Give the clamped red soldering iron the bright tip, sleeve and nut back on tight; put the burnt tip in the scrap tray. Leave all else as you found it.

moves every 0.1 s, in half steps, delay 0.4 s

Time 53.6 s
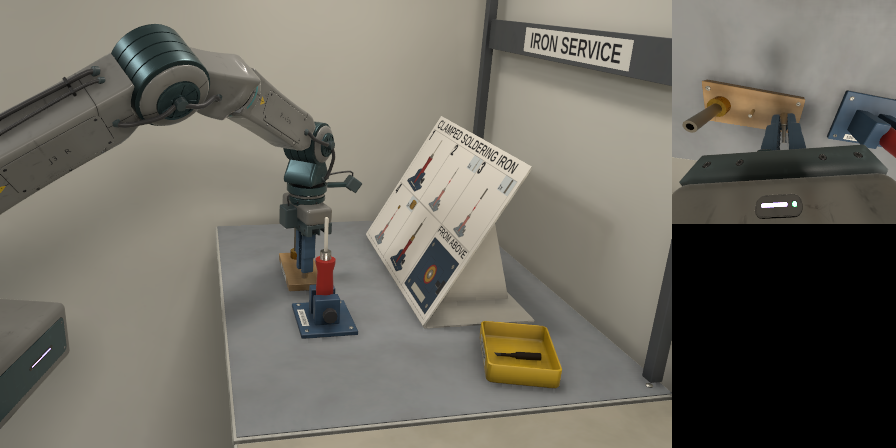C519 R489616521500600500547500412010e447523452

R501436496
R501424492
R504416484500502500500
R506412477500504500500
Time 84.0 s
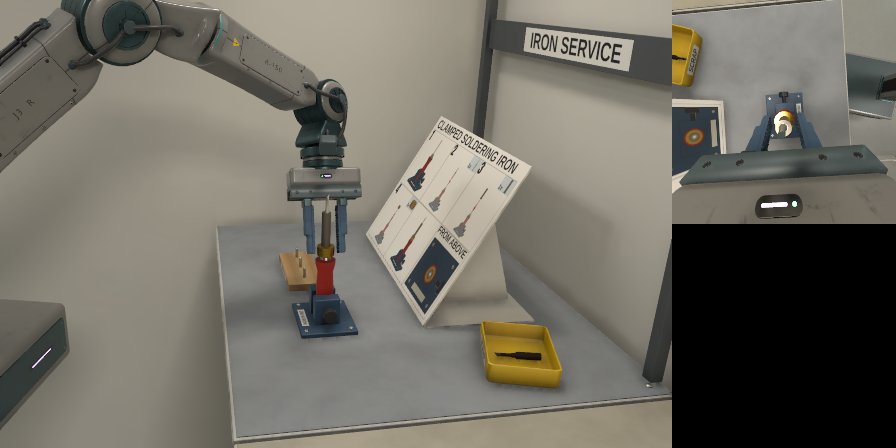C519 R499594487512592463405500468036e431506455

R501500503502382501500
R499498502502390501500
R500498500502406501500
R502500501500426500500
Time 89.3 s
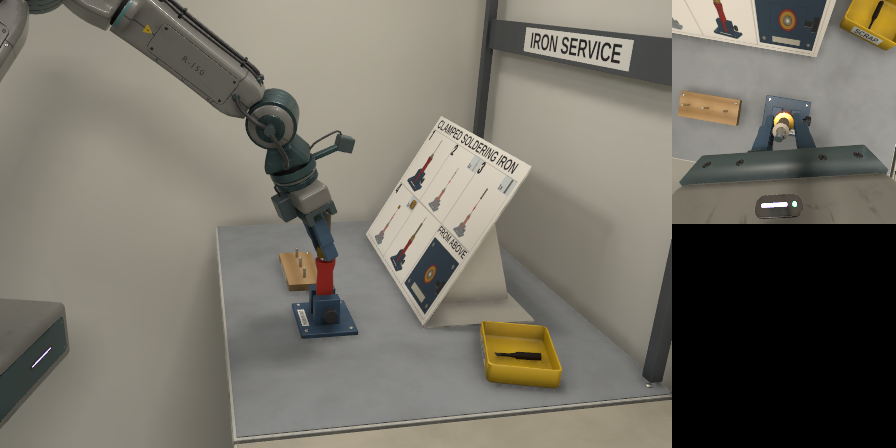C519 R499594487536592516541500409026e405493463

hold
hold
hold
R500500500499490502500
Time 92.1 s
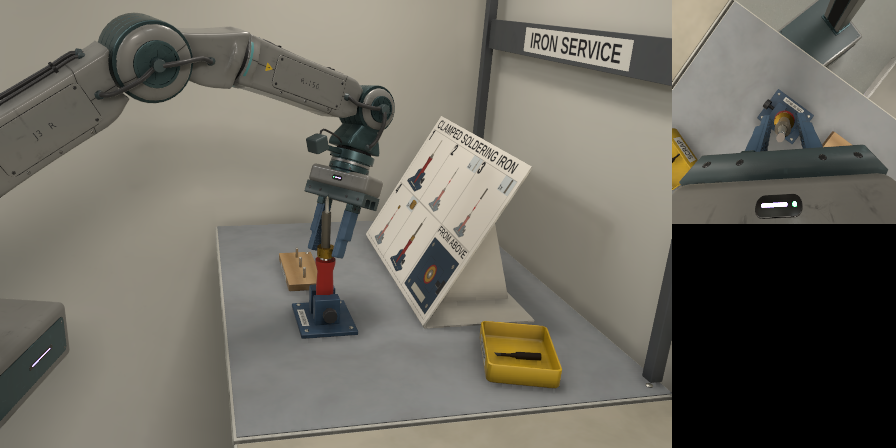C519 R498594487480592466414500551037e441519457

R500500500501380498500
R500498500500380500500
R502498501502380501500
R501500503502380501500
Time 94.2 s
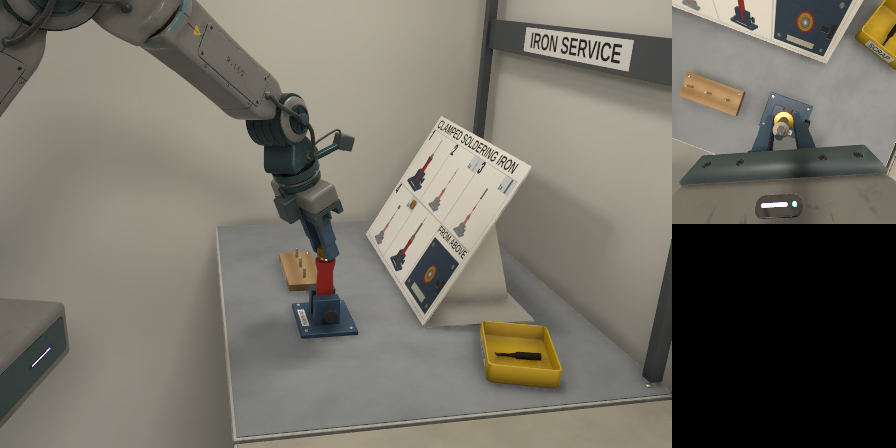C519 R499594487531592523560500420025e430494418

R500502500498568499500
R500502500498588499500
R498502499497604501500
R499502497499614502500
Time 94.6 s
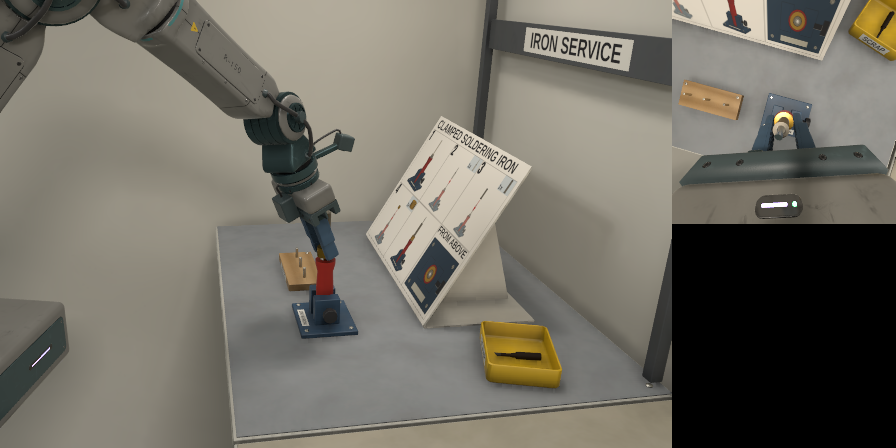C519 R499594487534592519550500413025e429493421

R499502497500616500500
R499502497498618499500
R498502499498618499500
R498502499497616501500
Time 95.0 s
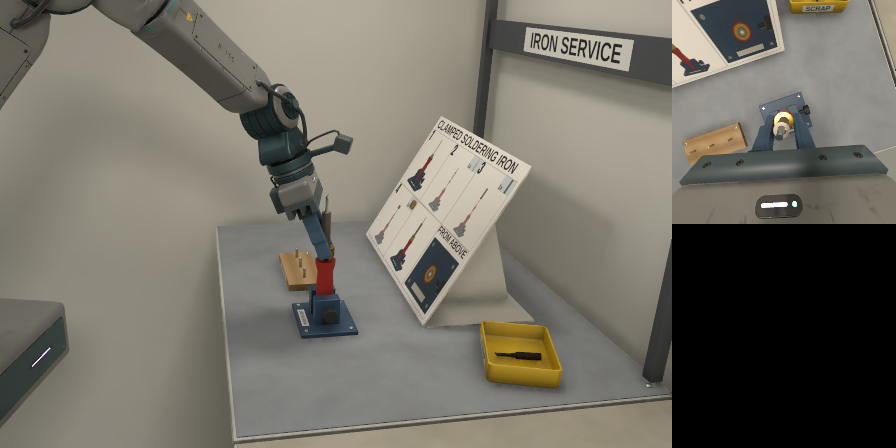C519 R499594487538592495487500401025e424492436

R498502499499616502500
R498502499500616500500
R498502499500618500500
R498500499499618502500
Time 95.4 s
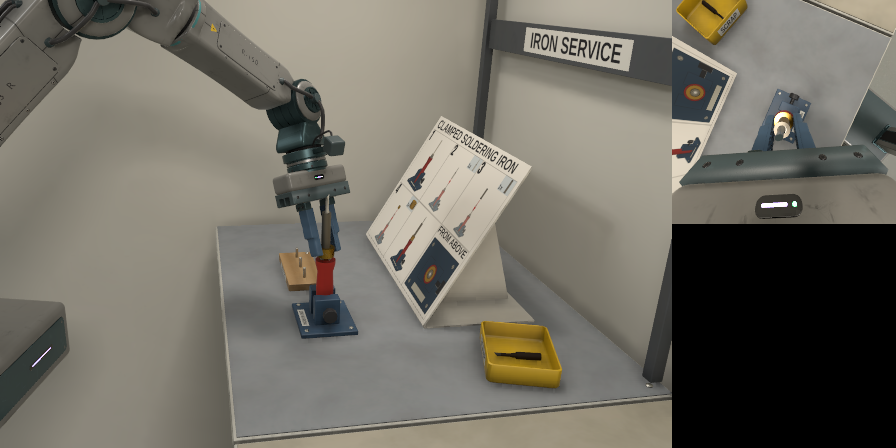C519 R499594487522592468418500443025e427500451

R498500499499616502500
R500500500499616502500
R500500500499616502500
R500500500499616502500
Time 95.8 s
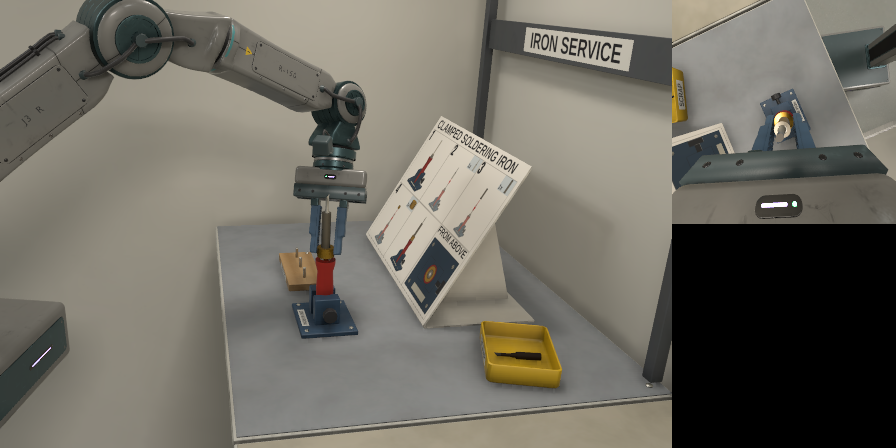C519 R499594487492592463403500522025e435512458

R499500502500616500500
R499500502498618499500
R501500503499618502500
R501500503499618502500
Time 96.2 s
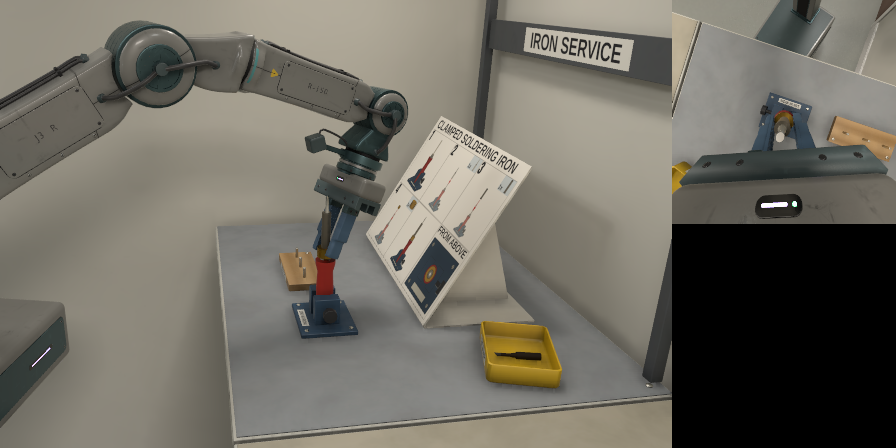C519 R498594487466592481450500587025e442521457

R502500501499616502500
R502500501497616501500
R502500501497616501500
R502500501499618502500
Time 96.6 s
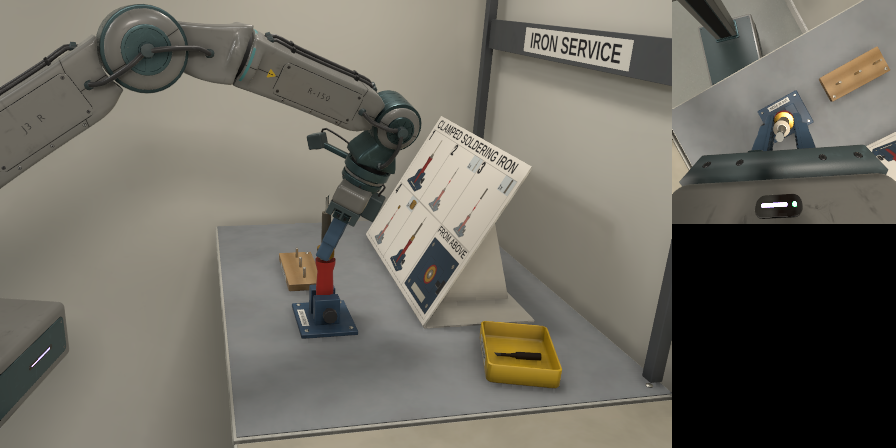C519 R498594487463592512531500595025e442515450

R502500501499616502500
R502500501497610501500
R502500501497600501500
R502500501499588502500
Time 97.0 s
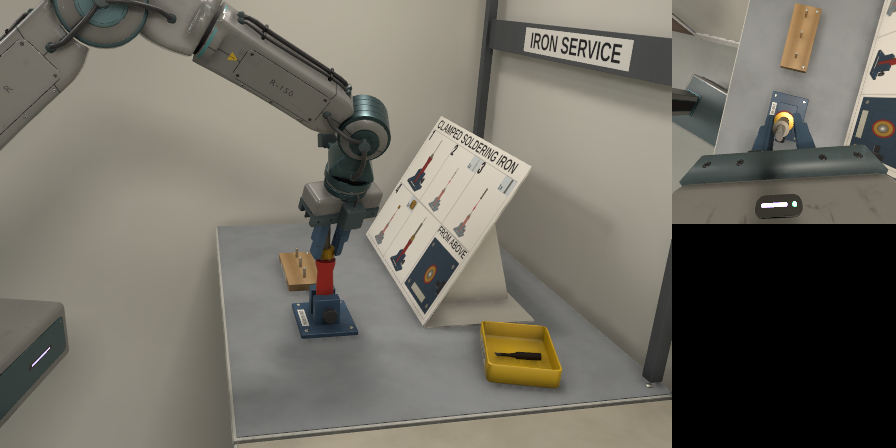C519 R498594487484592536591500541025e434503445

R502500501499578502500e451488535
R500500500499568502500
R500500500499558502500
R500500500499548502500
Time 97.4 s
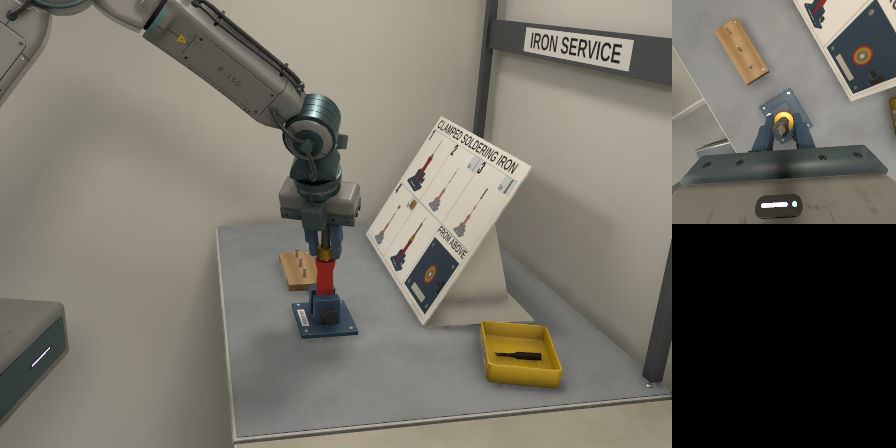C519 R499594487513592537595500468025e421494447

R500500500500538500500
R500500500500524500500
hold
R498500499499504502500
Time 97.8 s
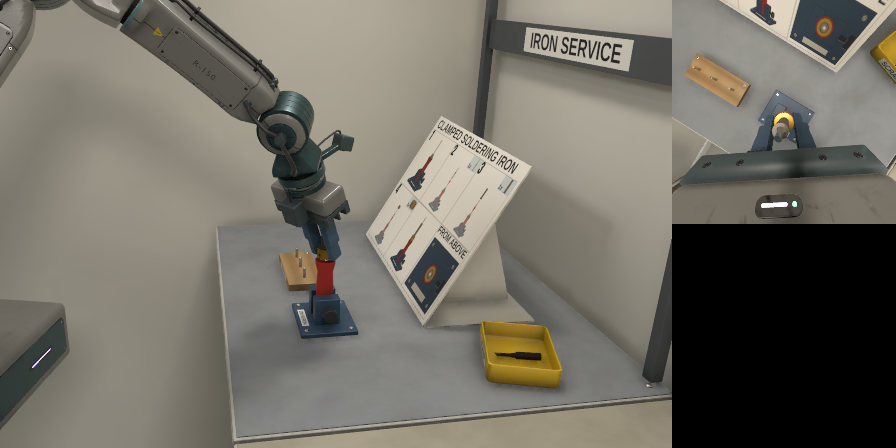C519 R499594487527592528571500430026e412492453

hold
hold
hold
R498500499500502500534
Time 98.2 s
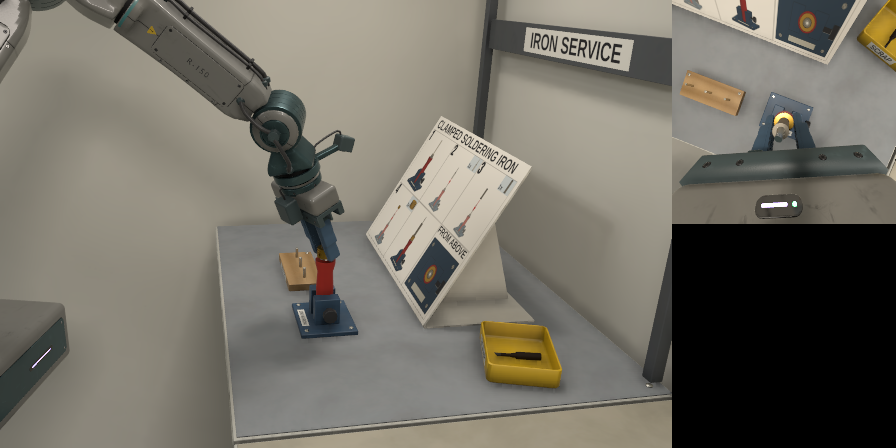C519 R499594487531592524561500421025e409492457

hold
R500500500
hold
R500492500
R500478500
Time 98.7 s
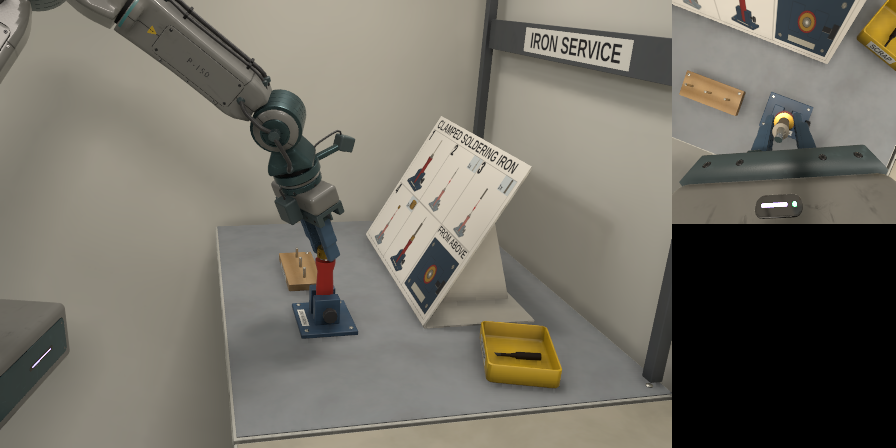C519 R499594487531592523560500420040e409492457

R501452498
R501422498
R500400500
R500390500
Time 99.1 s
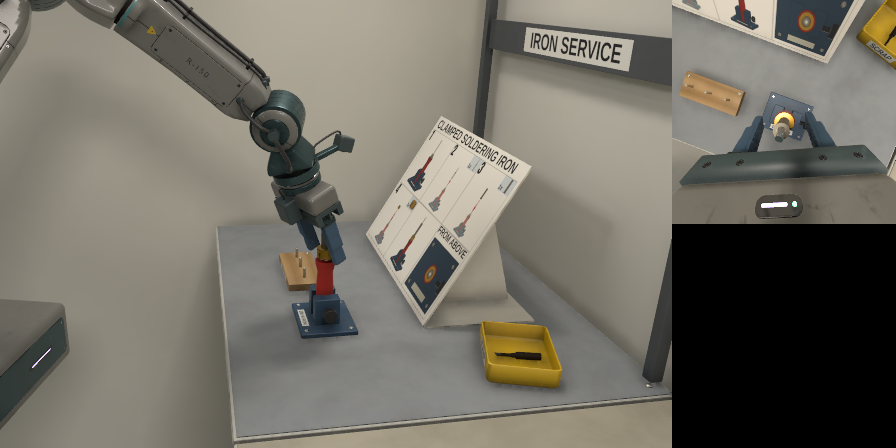C519 R499594487531592523560500420059e409492457

R486396493
R461410479
R437430464
R418456455
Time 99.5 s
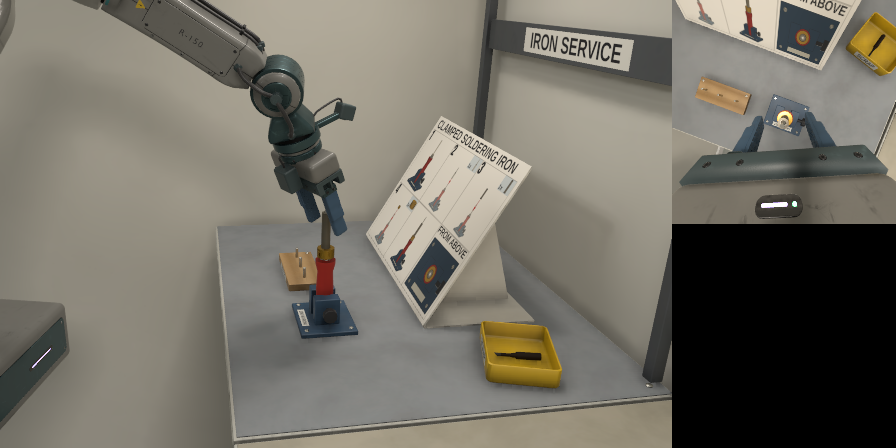C519 R499579487532592523560500420059e403488455

R418476455
R427486461
R447492470
R466496481497500501500
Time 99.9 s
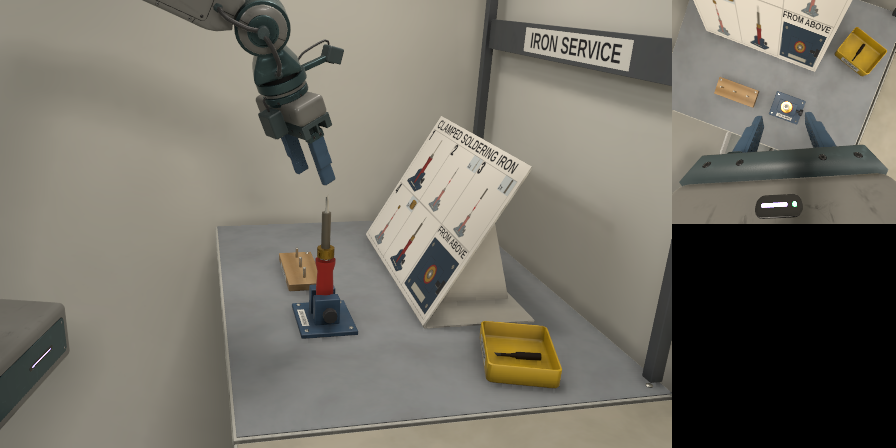C519 R492561483532592524560500420059e393481445

R483498489
hold
hold
hold
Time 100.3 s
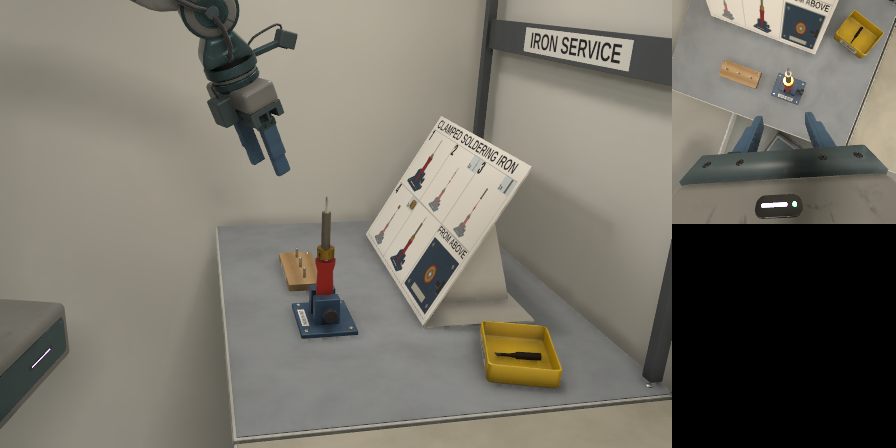C519 R477557475531592524560500420059e382475428

hold
hold
hold
hold
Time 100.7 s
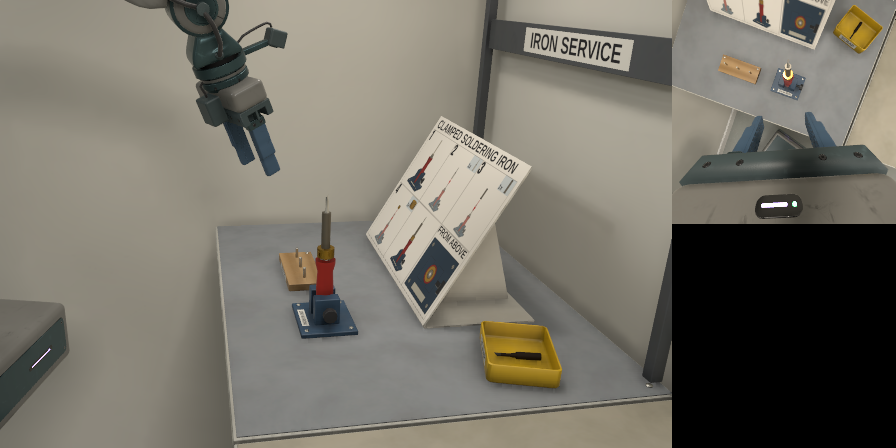C519 R475557474531592523560500420059e381475425

hold
hold
hold
hold
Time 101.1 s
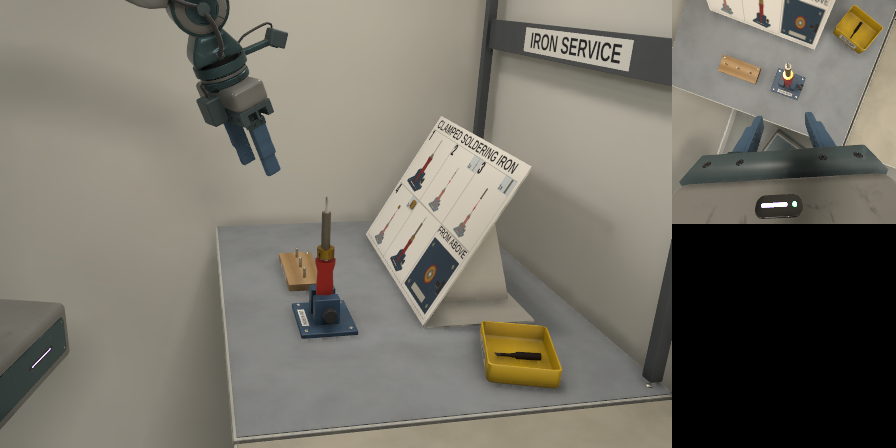C519 R475557474531592523560500420059e381475426

hold
hold
hold
hold
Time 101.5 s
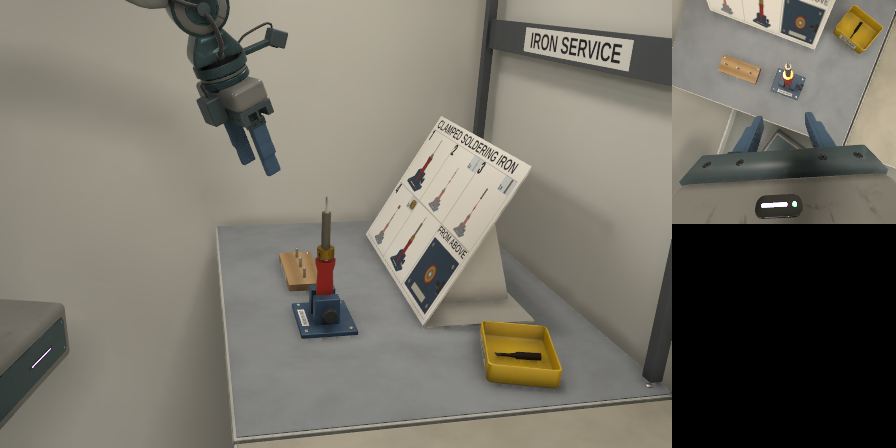C519 R475557474531592523560500420059e381475426

done
